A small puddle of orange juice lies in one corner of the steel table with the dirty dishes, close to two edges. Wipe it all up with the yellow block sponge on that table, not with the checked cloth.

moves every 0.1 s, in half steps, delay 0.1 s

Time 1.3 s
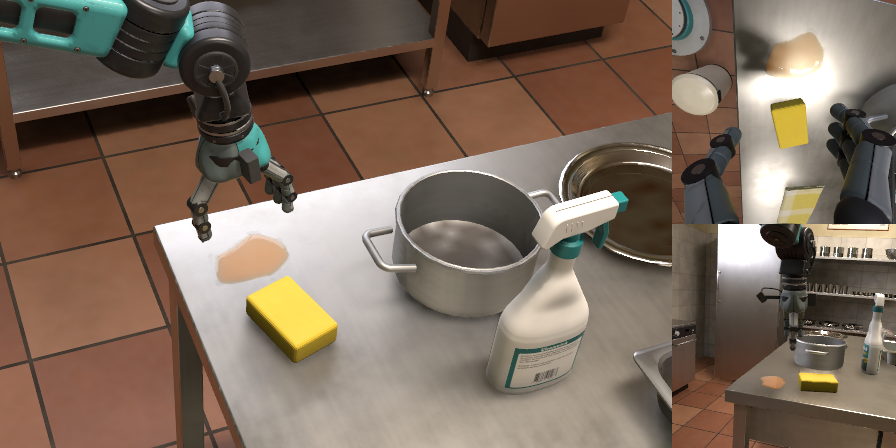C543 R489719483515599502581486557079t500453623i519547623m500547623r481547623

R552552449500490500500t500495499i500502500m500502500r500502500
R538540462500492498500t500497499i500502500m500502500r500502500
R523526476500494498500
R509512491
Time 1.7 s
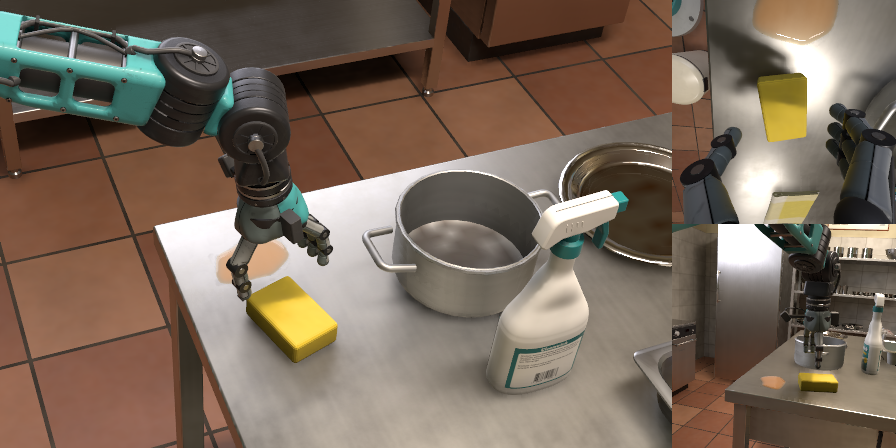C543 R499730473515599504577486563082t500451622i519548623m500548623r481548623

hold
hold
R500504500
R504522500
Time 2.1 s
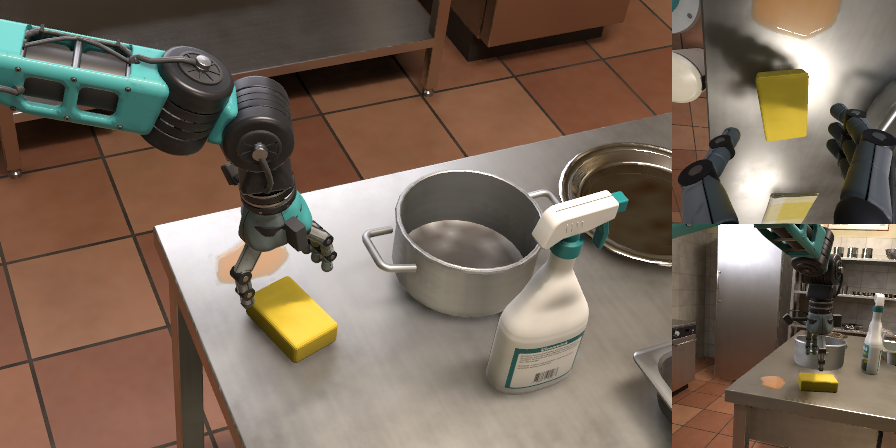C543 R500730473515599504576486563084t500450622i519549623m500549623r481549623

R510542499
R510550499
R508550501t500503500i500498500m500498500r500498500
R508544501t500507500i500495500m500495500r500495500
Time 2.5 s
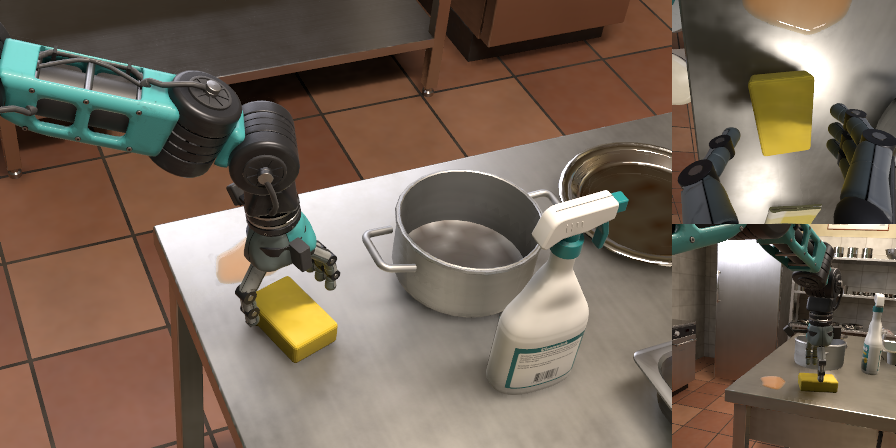C543 R502739473515599504576486563084t500450622i519549623m500549623r481549623

R506538501t500510500i500492500m500492500r500492500
R504522500t500511500i500490500m500490500r500490500
Ri500488500m500488500r500488500
Rt500506500i500488500m500488500r500488500
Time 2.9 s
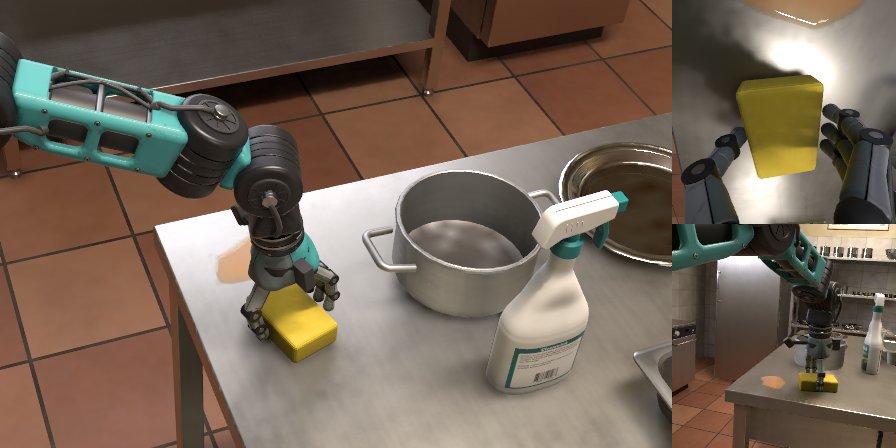C543 R503746473515599504576486563066t500459622i519540623m500540623r481540623

Rt500505500i500495500m500495500r500495500
Rt500507500i500495500m500495500r500495500
Rt500509500i500495500m500495500r500495500
Rt500501500i500498500m500498500r500498500
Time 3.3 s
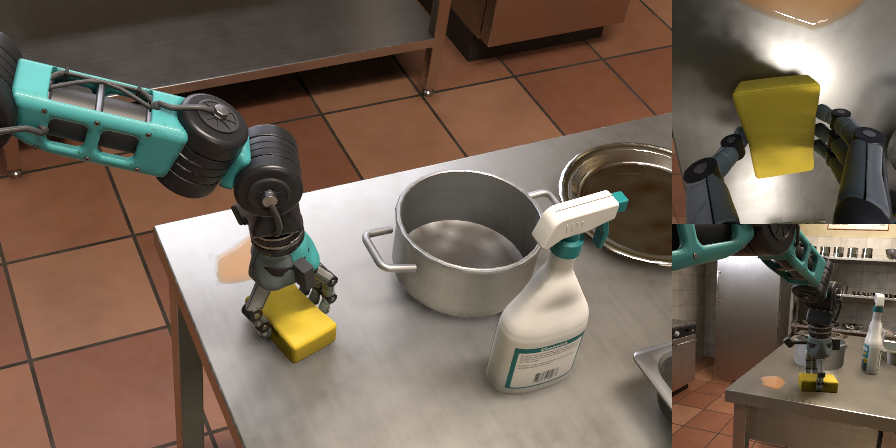C543 R503746473515599504576486563057t500462622i519534623m500533623r481534623

Rt500506499i500494499m500494499r500494499
Rt500511499i500492499m500492499r500492499
Ri500492499r500492499
Rt500512498i500492499m500492499r500492499
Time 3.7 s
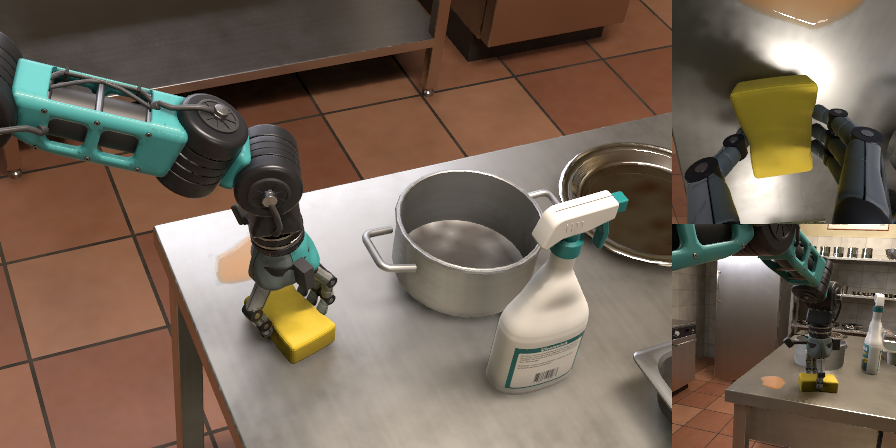C543 R503746473515599504576486563050t500464622i519530623m500529623r481530623

Rt500512498i500492499m500492499r500492499
Ri500492499m500492499r500492499
Ri500492499
R494490503t500507500i500494500
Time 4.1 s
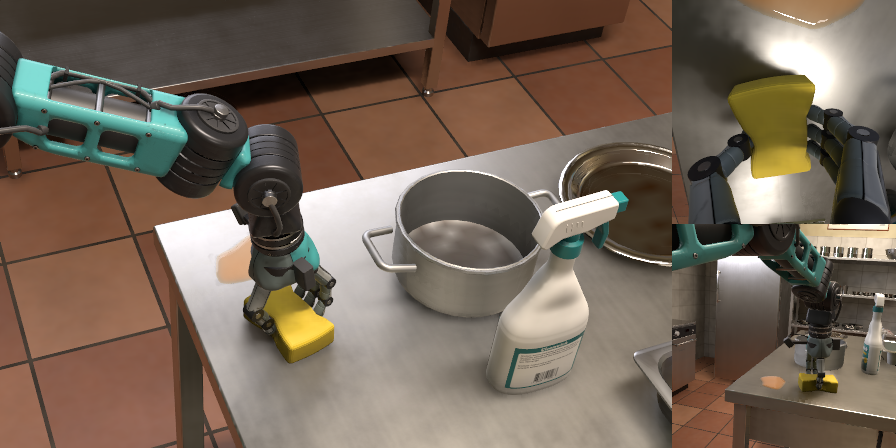C543 R503746473515599504576486563041t500469621i519526623m500525623r481526623

R481468510500504500500t500505500i500496500m500496500r500496500
R466452520500510500500t500503500m500497500
R450452535500516500500t500503500i500497500r500498500
R438466547498518500500t500503500i500498500m500498500
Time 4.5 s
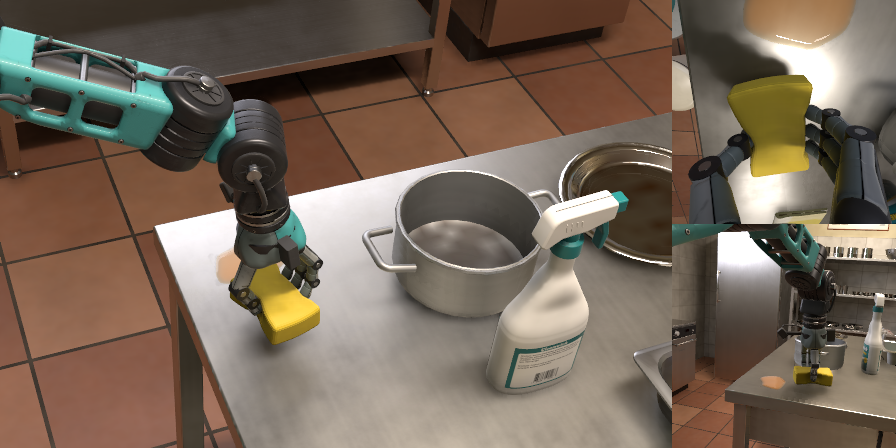C543 R497738476516599503579486559042t500468622i519525623m500525623r481525623

R431486557498520502500t500503500
R431502559500520502500t500503500r500498500
R433506559500520500500
R442506552500518500500t500503500m500498500
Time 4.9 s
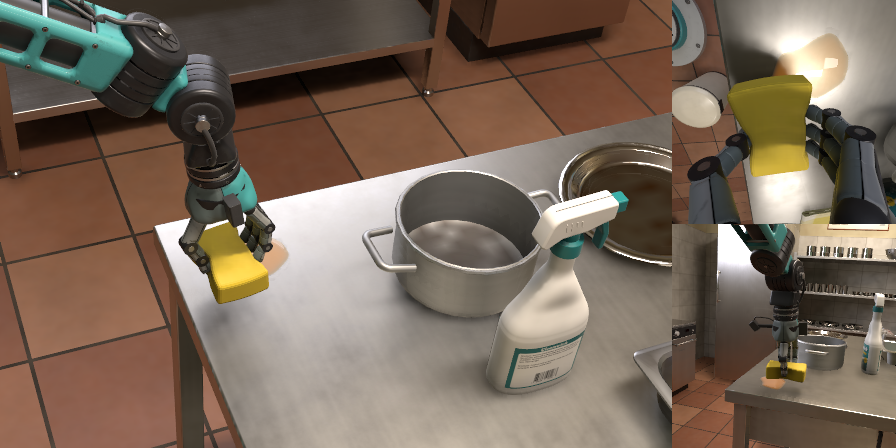C543 R482736488516599500587486547045t500465622i519526624m500525623r481526623

R453504541500514500500
R469504527500508502500t500505499
R487502513t500507499i500496499m500496499r500496499
Rt500509499m500495499r500495499
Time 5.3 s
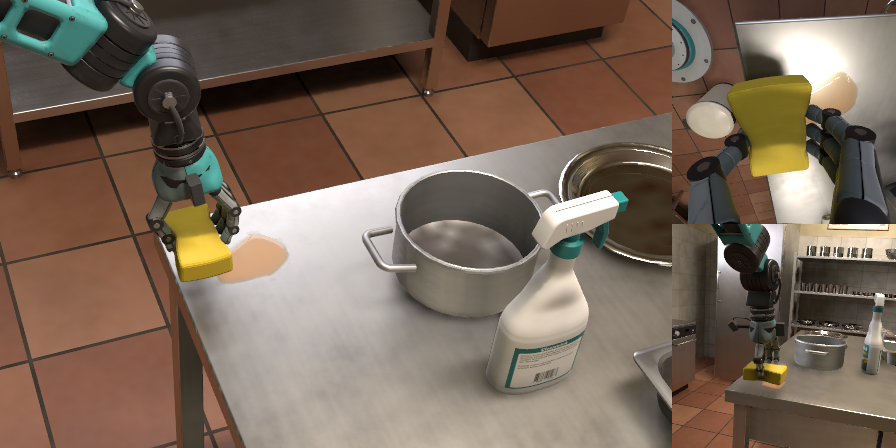C543 R473737495515599498591486539047t500464622i519526624m500526624r481526624

hold
Rt500508499m500496499r500496499
R495510506t500505500i500497500m500497500r500497500
R488532521i500498500m500498500r500498500
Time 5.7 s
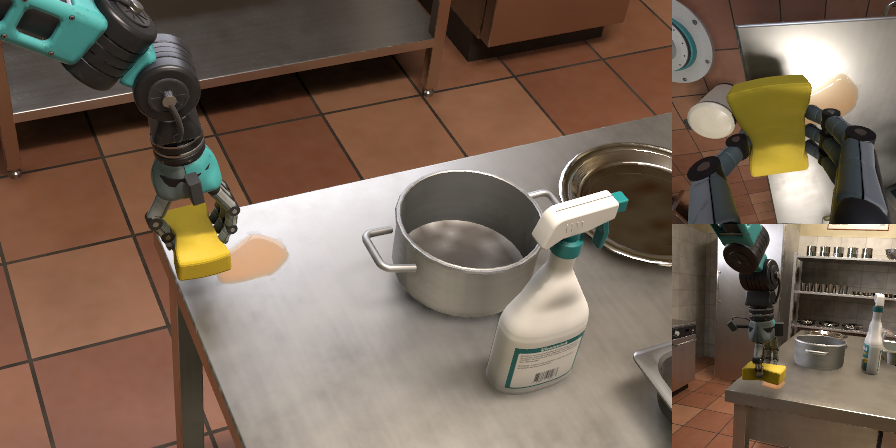C543 R473737495515599499591487539044t500466622i519525623m500525623r481525623

R489546527t500504500
R504542521
R521528514500500498500t500504499m500498499
R535514514r500498499
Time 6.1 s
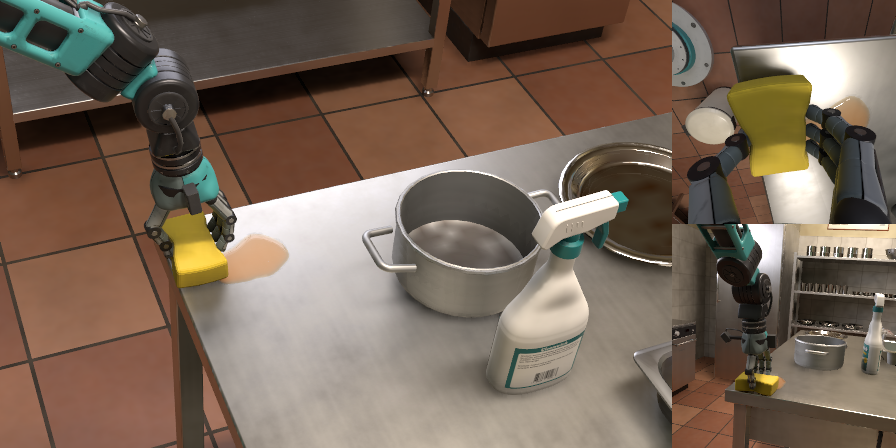C543 R473745500515599498591487539045t500465622i519526624m500525624r481526624

R542506517
R544502517t500507499i500497499m500497499r500497499
R544502517t500510499i500495499m500496499r500495499
R544502517t500513499i500494499m500495499r500494499
